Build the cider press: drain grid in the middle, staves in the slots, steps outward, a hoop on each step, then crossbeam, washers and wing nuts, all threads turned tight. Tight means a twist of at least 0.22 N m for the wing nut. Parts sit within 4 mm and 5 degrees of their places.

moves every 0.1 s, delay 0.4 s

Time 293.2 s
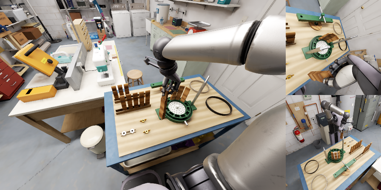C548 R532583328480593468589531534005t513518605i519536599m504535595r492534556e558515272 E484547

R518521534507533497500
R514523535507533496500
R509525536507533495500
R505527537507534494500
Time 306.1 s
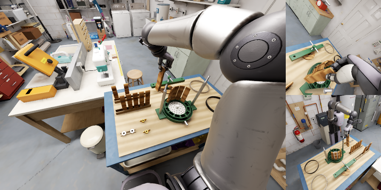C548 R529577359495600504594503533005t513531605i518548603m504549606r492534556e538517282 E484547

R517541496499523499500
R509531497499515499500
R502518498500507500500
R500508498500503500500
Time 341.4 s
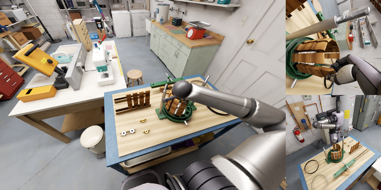C548 R559607336543589486524504597005t511530605i518548603m503548606r492534556e597564277 E484547

R500510499
R499513500
R499515500
R499514500
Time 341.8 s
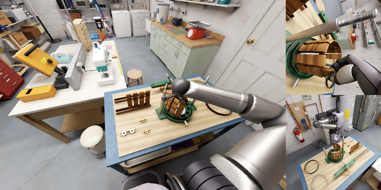C548 R558609337543589483524506597005t511530605i518548603m503548606r492534556e596562278 E484547

R499510499
hold
hold
hold
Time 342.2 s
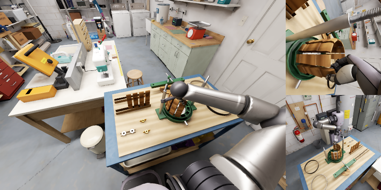C548 R558614337543589483524506597005t511530605i518548603m503548606r492534556e596563278 E484547

hold
hold
hold
Rt499494500i499503500m500504500
Rt499489501
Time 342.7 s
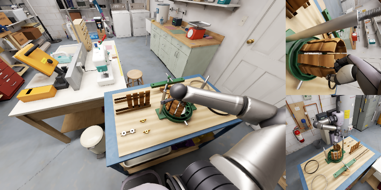C548 R558615337543589483524506597005t511530605i518548603m503548606r492534556e596564279 E484547

Rt499487501i499503500m501504500
Rt499486501i499503500m501504500
Rt499490500i500505501m500504500
Rt498492499i501506501
Rt498493498i501504501m499503499
Rt498493498i501502501
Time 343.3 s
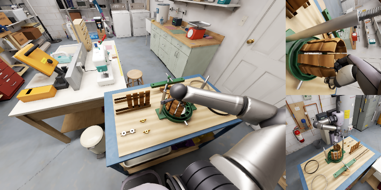C548 R558615337543589483524506597021t510518606i517551603m504552606r492534556e596564278 E484547

Rt499496499i500500501
hold
hold
hold
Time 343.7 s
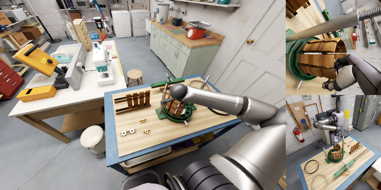C548 R558615337543589483524506597035t508509605i517557604m503556605r492534556e596564278 E484547

hold
R498500500
R498500501
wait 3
R499488499
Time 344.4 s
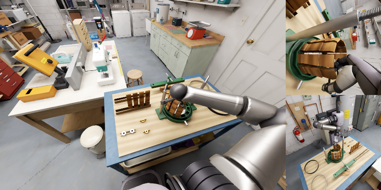C548 R558615337543589483524506597037t508507604i517556605m503557605r492534556e596563279 E484547

R499476499
R499466499
R499466499
R499476500
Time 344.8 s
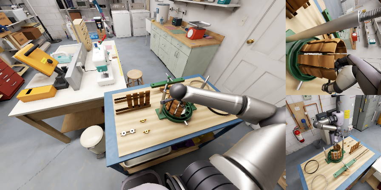C548 R558615337543589483524507597037t508507604i517556605m503557605r492534556e596563279 E484547

hold
R499496500
hold
hold
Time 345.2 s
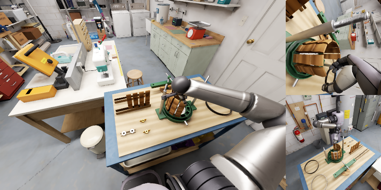C548 R558604337543589484524506597037t508507604i517556605m503557605r492534556e596561278 E484547

B500499500
B498491500
B494477501
B489461501
B486450502
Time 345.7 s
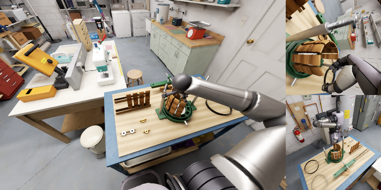C548 R558603337543589483524506597037t508507604i517556605m503557605r492534556e596560278 E484547

B485445501
B487448502
B489457501
B493472501
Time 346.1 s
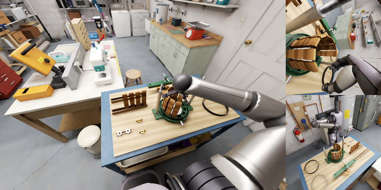C548 R559603337543589483524506597037t508507604i517556605m503557605r492534556e597560278 E484547

hold
hold
hold
hold
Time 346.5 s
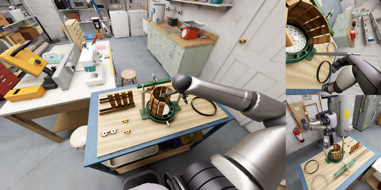C548 R557603337542589483524507597037t508507604i517556605m503557605r492534556e593560278 E484547

hold
hold
hold
hold
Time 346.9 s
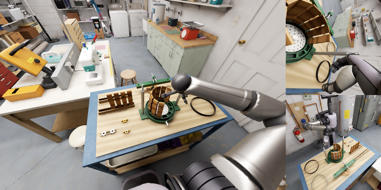C548 R558603337543589483524506597037t508507604i517556605m503557605r492534556e597560278 E484547

hold
hold
hold
R486496508497497501500
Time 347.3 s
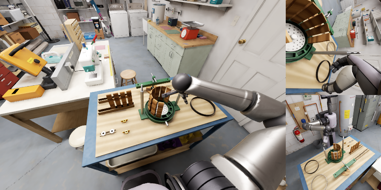C548 R558603337543589483524506597037t508507604i517556605m503557605r492534556e596560278 E484547

R471492518494494503500
R455488528492490504500
R446487532492489505500
R441485533495488504500
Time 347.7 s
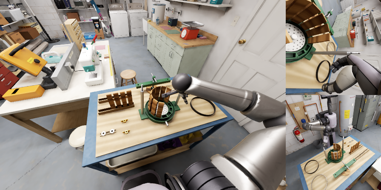C548 R557603337543589483524507597037t508507604i517556605m503557605r492534556e595559278 E484547

R440484532500488504500e456479529
R439486530504488504500
R438491527505489504500
R436499523504490502500
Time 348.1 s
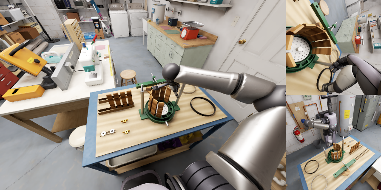C548 R538598349541589480510517598037t508507604i517556605m503557605r492534556e581546289 E484547

R434507519502491500500
R433514516500492499500e444503524
R434519514499493498500e442510523
R435523512497492497500e440516520
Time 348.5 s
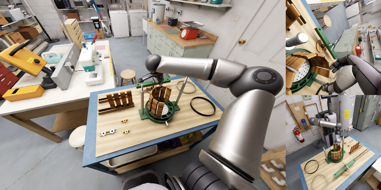C548 R520596358540591489498514599037t508507604i517556605m503557605r492534556e565541298 E484547

R436525510496492496500e438520516
R438528509495490496500
R442530507495489496500
R457531505496489497500
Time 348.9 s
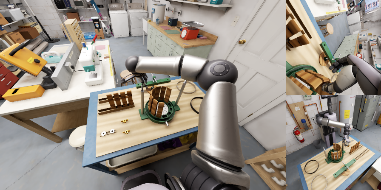C548 R497602364543590491489515598037t508507604i517556605m503557605r492534556e545544306 E484547

R473529502497491498500
R489526501498494499500
R497523499
R500515499
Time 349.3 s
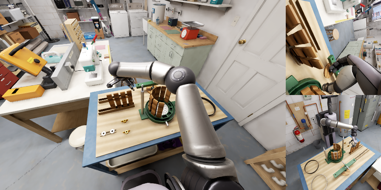C548 R478612367548587491478523595037t508507604i517556605m503557605r492534556e525552309 E484547

R500508499
hold
hold
hold
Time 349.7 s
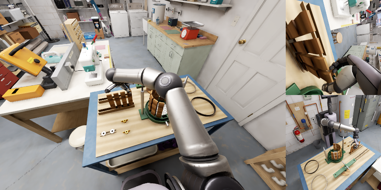C548 R475621367550586491473525593037t508507604i517556605m503557605r492534556e521557310 E484547

hold
hold
R500498498
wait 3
Rt501508500i501497501m500496501
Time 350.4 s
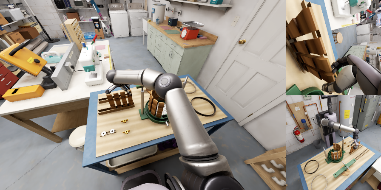C548 R475621367550586491473525593037t508507604i517556605m503557605r492534556e521557310 E484547

Rt502514500i501493498m500493497
Rt502514500i501493498
Rt502511500i500493498m501493497
Ri500493498m501494497
Ri499493498m501494497
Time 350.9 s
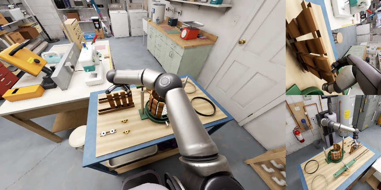C548 R475621367550586491473524593028t509513605i518554606m503553605r492534556e521557310 E484547

Ri499493497m500494496
Ri499493497m500494497
Rt501502499i500493497m500495498
Ri500493497m500495498
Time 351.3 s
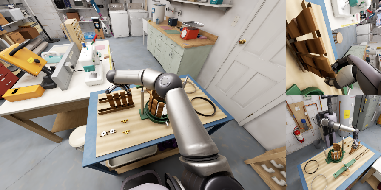C548 R475621367550586491473524593009t510523605i518544602m504545600r492534556e521557310 E484547

Rt502504499i499494497m500495498
Rt502506499i499494496m500495497
Rt503508499m501495496
R500497498t503510499m501494495
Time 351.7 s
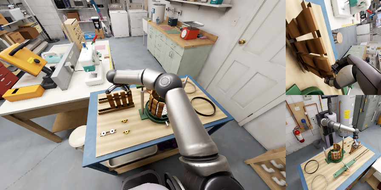C548 R475621367550586491473524593006t511521605i518540601m504540598r492534556e521557310 E484547

R500488498e503497500
R500477499e503492498
R500468499501496500500e508487497
R502464498501490500500t500504499m500500501e512483497
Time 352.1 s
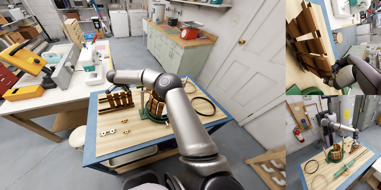C548 R475621367550586491473525593005t513519605i518537599m504537596r492534556e521557310 E484547

R506459498500482499500t500506499e523479496
R512454498500475498500t500507499e532477495
R519449498500471498500t500510498m500499500e541476493
R524446496500469498500t500512498m500498499e547478491
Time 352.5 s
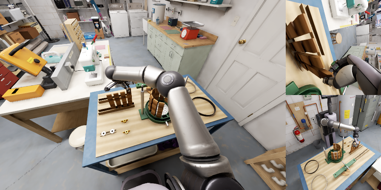C548 R475610367550586495467524591005t514519605i518537599m504536596r492534556e524553309 E484547

R529445494500468499500t500513498m500498498e551481488
R533445491500469499500e553486486
R537447487499470500500e555491484
R541450484498472501500t499504499e554497483
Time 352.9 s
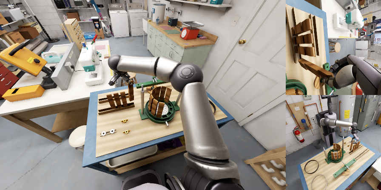C548 R481596367551585511442525578005t514519605i518537599m504537597r492534556e536545307 E484547

R546457480496474502500m499495496
R551466477495476503500t499505498
R554480475494478503500t499508498m499495496
R556494475494480502500t500511497m500495496
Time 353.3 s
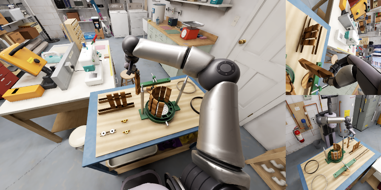C548 R495575364542586529416525548006t514519606i518537599m505538597r492534556e555541302 E484547

R556510479495482501500t500513497
R555523483497484500500
R552535489499485500500
R548542493501486500500t499506500m500500501
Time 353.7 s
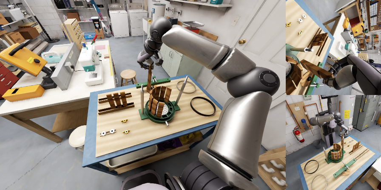C548 R511569357532589533406524526005t513518605i517536598m504536595r492534556e574545294 E484547

R544547496502486499500t500508500
R541550499503486499500t499507500
R537549500504485499500m500499500
R533547502504484500500t500509499m500498499
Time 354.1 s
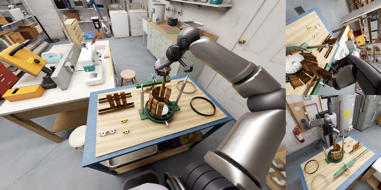C548 R529579353524590537403523507005t513519605i517537598m504536595r492534556e588556286 E484547

R527541503504483500500t501511499m500497498
R521536504503483500500
R511527506502486500500
R502519508501491500500
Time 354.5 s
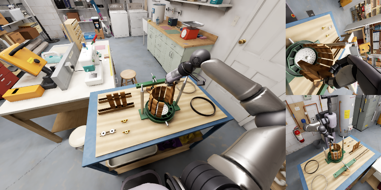C548 R543596353517588545403524491005t513519606i518537598m504537597r492534556e596567278 E484547

R497509506
R496504503500498500500t500503498m500498498
R498500500t499500498m500497497
Rt499498498m500496496
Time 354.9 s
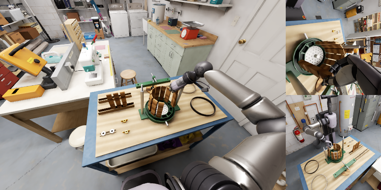C548 R548607355509587549406524475005t513519606i518537599m504537597r492534556e598570277 E484547

Rt499502498m499495496
Rt500508498i499497498m500496497
Rt501513498i499497498m500498499
hold
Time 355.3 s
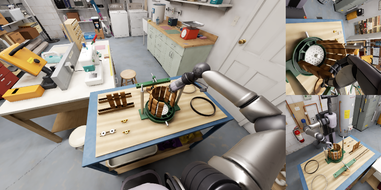C548 R547608356508587549407524473006t513517605i517536598m504536595r492534556e597570278 E484547

R498499500
Rt500507500m500502502
Rm500503503
Rm500503503
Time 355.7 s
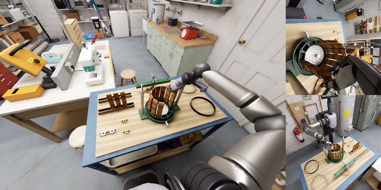C548 R547608356508587549407524473005t513517605i516535597m504535595r492534556e597570278 E484547

R499499499t500507500
Rt501507500m500499500
R498499500501502500500m500498498
R496500502501506501500
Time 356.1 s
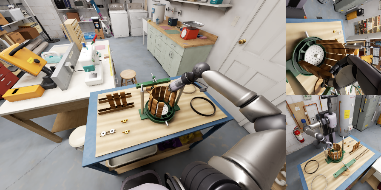C548 R547608356508587549407524473006t512518605i517536598m504538597r492534556e597570278 E484547

R495501504502510501500
R494502505502511501500
R494502504502509501500
R496502502501506501500
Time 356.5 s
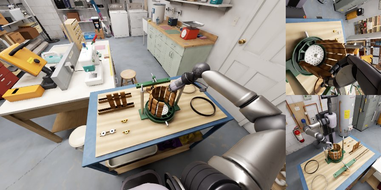C548 R547608357509586550406523476006t512518606i517536598m504537597r492534556e597570278 E484547

R498504500
R499505500
R499508499
R499511499
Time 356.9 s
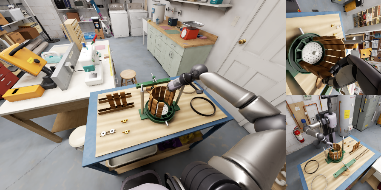C548 R545609358513586550403522487005t512518606i517536598m504537597r492534556e597570278 E484547

R499516499
R499518500
R499516500t502507498m500498499
Rm500497499
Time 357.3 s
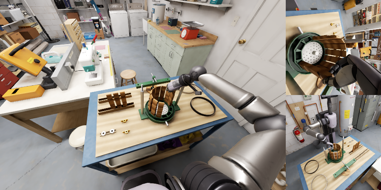C548 R545611358513585550403522488005t512518606i517535597m504537596r492534556e597570278 E484547

R500505500t502508498
Rt502512497m500497498
Rt503516496
Rt503516497m500498498
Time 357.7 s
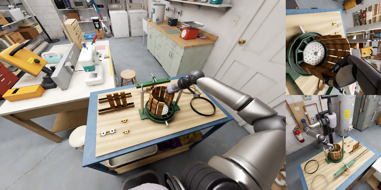C548 R545616358513585550403522488006t512517605i517535597m504536596r492534556e597571278 E484547

R500500500
R500495500
R499491501
R499487501
R499487499
hold
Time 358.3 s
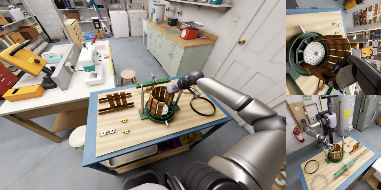C547 R545616358513585550403522488005t513519605i517536598m504536596r492534556e597571278 E484547

R499496499
hold
hold
hold
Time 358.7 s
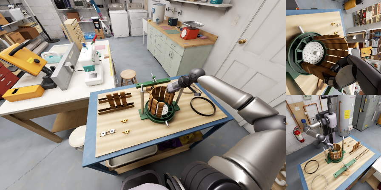C548 R545612358513586550403522488005t514519605i517537598m504537596r492534556e597570278 E484547

R499500499499496500500
R500501499498493500500
R500502500498490500500
R500503500497490500500
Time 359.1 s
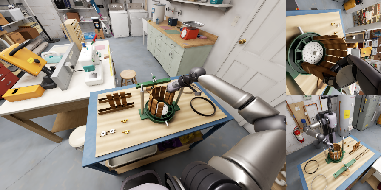C548 R545612358513586550403522488005t514519605i517537598m504537596r492534556e597570278 E484547

R500503500497490500500
R501503500497491500500
R500503499498493499500
R500503499
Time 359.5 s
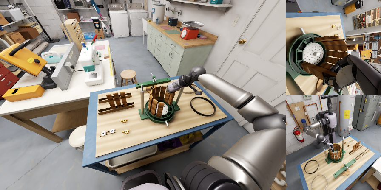C548 R545612358508587549405522478005t514519605i517537598m504537596r492534556e596570279 E484547

R499504499
R499506499
R499509499
R499513499
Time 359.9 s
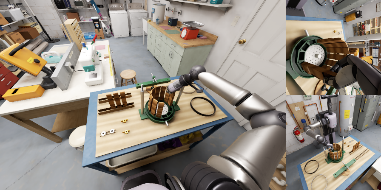C548 R545614358504588547407521469005t514519605i517537598m504537596r492534556e595569281 E484547

R499515499e501506500
R499514499e501507500
R499510499
hold
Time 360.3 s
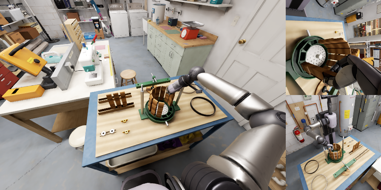C548 R545616358505588547408521469005t514519605i517537598m504537596r492534556e595570281 E484547

hold
hold
Rt499495500i500504503m500506504
Rt498485500i499506503
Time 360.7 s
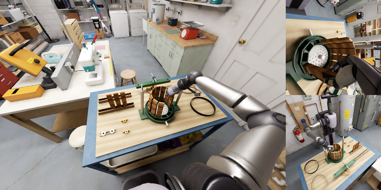C548 R545622358505588547407521469005t514519605i517537598m504537596r492534556e595572281 E484547

Rt498486500i499507503
Rt498486499i499507503m500506504
Ri501503502m500504503
Rt499498499i501500501
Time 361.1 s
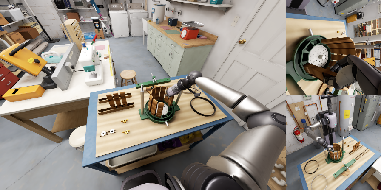C548 R545622358505588547407522469011t513516605i516540600m504540599r492534556e595572281 E484547

Rt500502500i501499501m499501502
Rt500504500i501500501m499501502
hold
Ri501502501m500502501
